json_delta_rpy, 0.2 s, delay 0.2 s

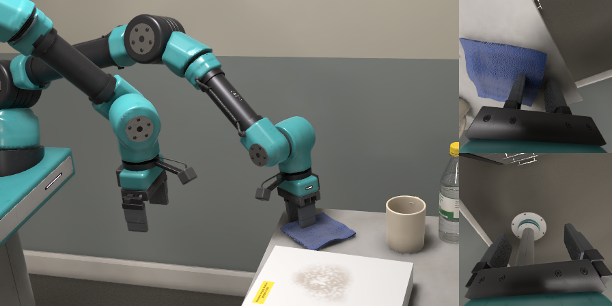R 573 -210 925, 0 0 -100, 0 -100 0, 94. L 805 74 766, 10 -10 -99, -71 69 -14, 36. Camera 1155 -1371 1643, -30 85 -43, 95 29 -8

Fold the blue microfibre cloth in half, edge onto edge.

{"right": {"position": {"x": 0.0, "y": -0.1, "z": 0.0}}, "left": {"position": {"x": 0.4, "y": -0.2, "z": -1.3}, "grip": 0.24}}
